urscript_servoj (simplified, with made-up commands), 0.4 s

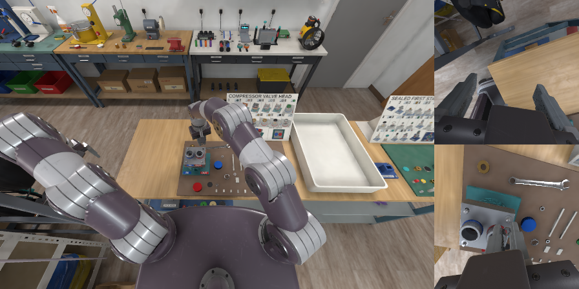R joints -32 54 11 64 0 52 8, 504 85 176, -1 -1 -100, 40 -92 0, 14. L joints 54 47 7 75 0 50 4, 354 595 217, 1 1 -100, 85 -52 0, 94. Torso joints 850. Base. Head 0 55. Camera 15 4 855, 57 0 -82, 0 -100 0
right: servoj([-0.5503, 0.9420, 0.1876, 1.1171, 0.0000, 0.9002, 0.1366])
right: rq_move(216)
left: servoj([0.9470, 0.8145, 0.1287, 1.3135, 0.0046, 0.8728, 0.0691])
left: rq_move(0)
set_torso([0.850])
set_base([0.000, 0.000, 0.0000])
set_head([0.0017, 0.9599])

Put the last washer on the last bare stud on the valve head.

right: servoj([-0.5509, 0.9431, 0.1870, 1.1158, -0.0003, 0.9012, 0.1374])
right: rq_move(223)
left: servoj([0.9474, 0.8162, 0.1282, 1.3115, 0.0049, 0.8738, 0.0684])
set_base([0.000, 0.019, -0.0002])
set_head([0.0001, 0.9601])
